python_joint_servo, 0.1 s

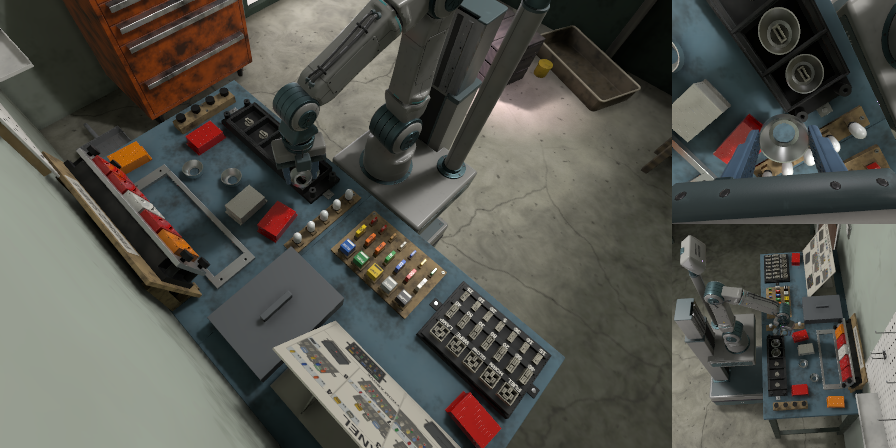R joints 8 -8 0 125 0 63 -69, 370 -39 107, 0 1 -100, -88 47 1, 53. Torso joints 368. Base. Camera 713 377 873, -36 -30 -88, -71 70 5
arm.servo_j([0.138, -0.135, 0.008, 2.189, 0.007, 1.092, -1.209])
arm.gripper.move(0.053)
torso.move(0.368)
base.move(0.000, 0.000, 0.000)

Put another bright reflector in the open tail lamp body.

arm.servo_j([0.191, -0.157, -0.123, 2.211, -0.028, 1.088, -1.586])
arm.gripper.move(0.045)
